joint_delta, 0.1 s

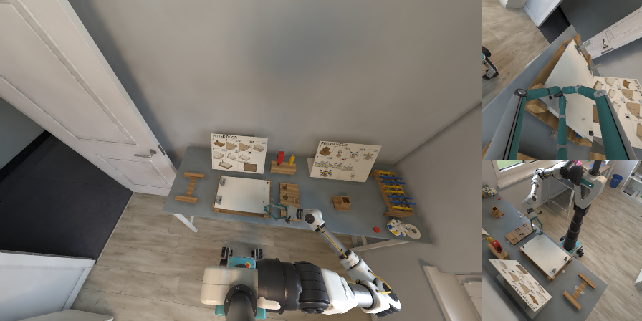R joints -17 61 -8 128 100 -43 1, 399 -148 938, 27 83 -48, 90 -4 43, 8, tips 0 -10 199, 6 4 197, -12 9 199. Torso joints 469. Base. Camera 47 -6 1983, 57 4 -82, 6 -100 -1

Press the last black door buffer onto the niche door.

R499495497494500499492492t500504499i500500500m505493497 B500500500
